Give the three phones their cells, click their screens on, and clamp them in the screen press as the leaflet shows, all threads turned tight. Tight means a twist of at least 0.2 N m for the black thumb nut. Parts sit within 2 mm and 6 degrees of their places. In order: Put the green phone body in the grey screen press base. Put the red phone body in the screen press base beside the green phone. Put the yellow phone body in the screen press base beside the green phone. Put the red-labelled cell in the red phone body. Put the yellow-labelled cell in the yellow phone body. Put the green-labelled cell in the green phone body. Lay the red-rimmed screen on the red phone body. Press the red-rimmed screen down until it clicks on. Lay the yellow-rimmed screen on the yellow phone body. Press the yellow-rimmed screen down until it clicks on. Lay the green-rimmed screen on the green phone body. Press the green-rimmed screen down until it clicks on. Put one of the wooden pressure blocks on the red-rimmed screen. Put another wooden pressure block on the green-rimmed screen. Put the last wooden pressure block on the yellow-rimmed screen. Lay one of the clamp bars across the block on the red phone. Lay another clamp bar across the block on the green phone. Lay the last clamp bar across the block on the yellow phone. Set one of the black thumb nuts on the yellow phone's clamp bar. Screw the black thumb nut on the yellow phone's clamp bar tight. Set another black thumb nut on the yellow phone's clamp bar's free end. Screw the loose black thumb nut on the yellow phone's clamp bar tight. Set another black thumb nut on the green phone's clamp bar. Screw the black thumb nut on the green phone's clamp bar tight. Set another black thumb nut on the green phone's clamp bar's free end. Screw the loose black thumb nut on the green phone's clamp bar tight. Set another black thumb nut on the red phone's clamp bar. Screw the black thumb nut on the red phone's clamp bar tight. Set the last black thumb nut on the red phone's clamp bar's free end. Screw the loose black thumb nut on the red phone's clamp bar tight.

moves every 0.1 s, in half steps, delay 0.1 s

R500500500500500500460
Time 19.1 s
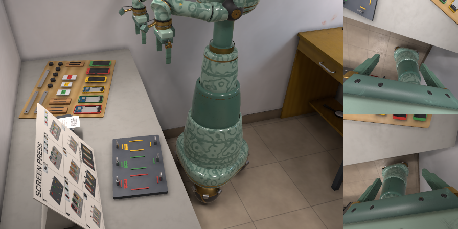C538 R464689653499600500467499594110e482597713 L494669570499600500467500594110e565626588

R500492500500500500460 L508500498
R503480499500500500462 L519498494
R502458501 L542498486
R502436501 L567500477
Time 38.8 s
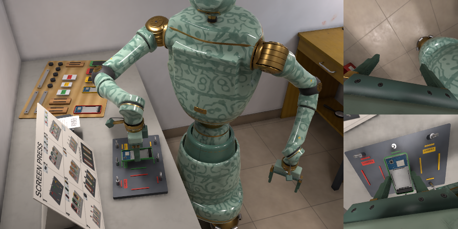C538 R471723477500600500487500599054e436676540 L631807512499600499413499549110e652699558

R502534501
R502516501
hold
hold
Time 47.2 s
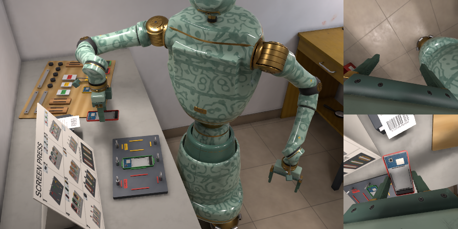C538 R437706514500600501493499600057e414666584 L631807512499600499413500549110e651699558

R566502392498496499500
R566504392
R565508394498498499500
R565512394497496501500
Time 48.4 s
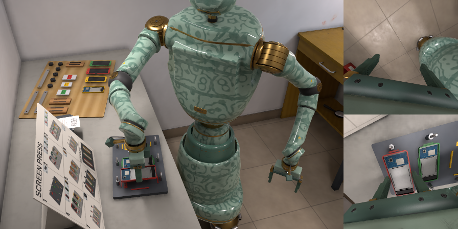C538 R474724455500600501487499599057e455674525 L631807512499600499413499549110e651699558

R498524499
hold
hold
hold
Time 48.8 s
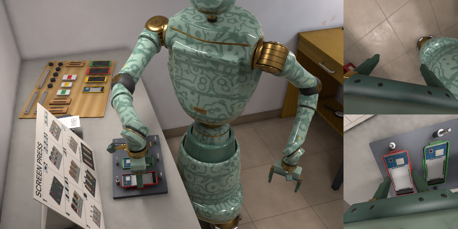C538 R474729454500600500487500599057e457676524 L631807512499600499413499549110e651699558

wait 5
R499506502
R499514502499498502500
R501514503
R502510501
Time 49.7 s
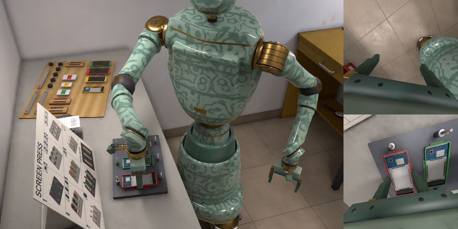C538 R474731454499600500486500599057e457678525 L631807512499600499413499549110e651699558

R500506500
hold
hold
R500502500500500500510
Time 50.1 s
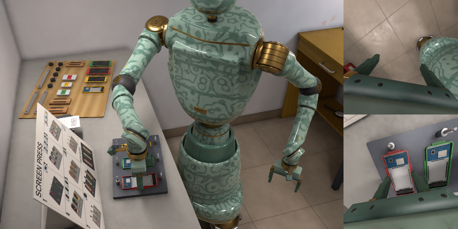C538 R474732454499600500486500599057e458678525 L631807512499600499413499549110e651699558

R500500500500500500507
hold
hold
hold
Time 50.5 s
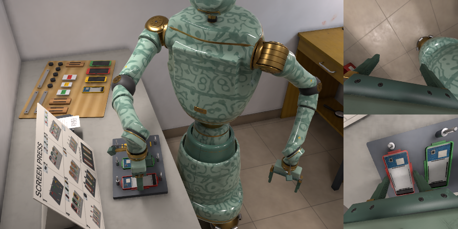C538 R474732454499600500486500599064e458678525 L631807512499600499413499549110e651699558

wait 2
R499486502500498500496
R497468510500494500500
R485452533500484500500
R471448562500474500500
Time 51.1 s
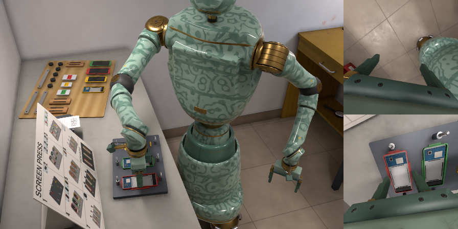C538 R474727456499600500483500599060e456677525 L631807512499600499413499549110e651699558

R457454591500462500500
R451466610501452498500
R449476618503444499500
R449482618503438499500
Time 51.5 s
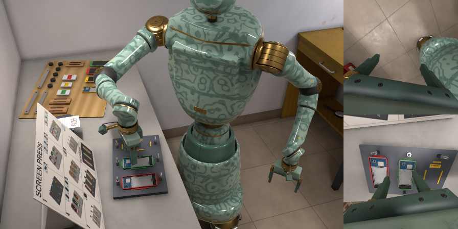C538 R463718478499600498450501587060e433677543 L631807512499600499413499549110e651699558

R449488618503434499500e436508602
R448490617503432499500e447510606
R448494615503430499500e457508609
R449494614502428501500e464502612
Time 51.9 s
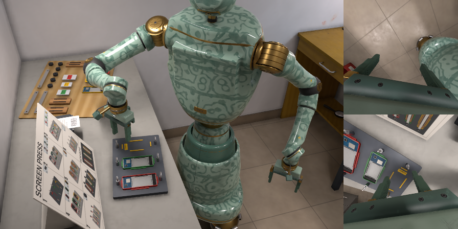C538 R454716499500600498418501558060e424678560 L631807512499600499413499549110e651699558

R449496614502426501500e473500617
R450498612503424499500e481496622
R450500612503424499500e489488624
R452500613502424501500e498476629
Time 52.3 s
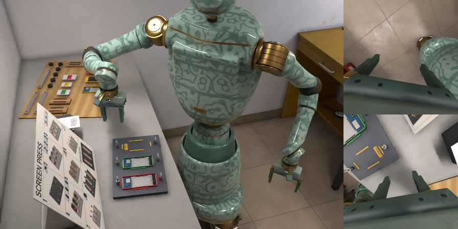C538 R443715523500600499400501507060e417679585 L631807512499600499413499549110e651699558

R453500611502426501500e503458632
R452502608502428501500
R456502601503434499500e509360617
R460500590503440499500e516304584
